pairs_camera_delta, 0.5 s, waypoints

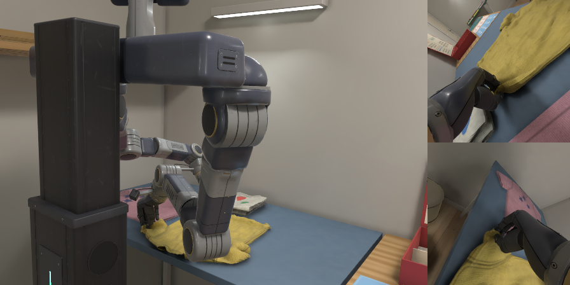R -216 279 1202, 2 96 27, -66 -19 72, 0, tips 16 47 119, 21 60 125, 4 58 124, -13 56 122, -28 58 110. L -8 260 1370, 7 99 14, -64 -7 76, 0, tips 17 -46 120, 21 -60 125, 5 -56 123, -13 -57 121, -28 -59 109. Base. Camera 484, 4 -99 -16

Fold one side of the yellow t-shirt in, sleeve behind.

R: position x=+4 y=+6 z=-3 rotation rx=-0.7 ry=+0.0 rz=-0.5 thumb thumb_x=+3 thumb_y=+21 thumb_z=-11 index index_x=-1 index_y=-20 index_z=-8 middle middle_x=+0 middle_y=-8 middle_z=-3 ring ring_x=+0 ring_y=-2 ring_z=+0 little little_x=+0 little_y=-2 little_z=+0 | L: position x=+1 y=+4 z=+0 rotation rx=+0.2 ry=+0.0 rz=+0.3 thumb thumb_x=+2 thumb_y=-22 thumb_z=-11 index index_x=-1 index_y=+19 index_z=-7 middle middle_x=+0 middle_y=+7 middle_z=-2 ring ring_x=+0 ring_y=+3 ring_z=+0 little little_x=+0 little_y=+3 little_z=+0 | base forward=+0 left=+0 turn_left=+0.0
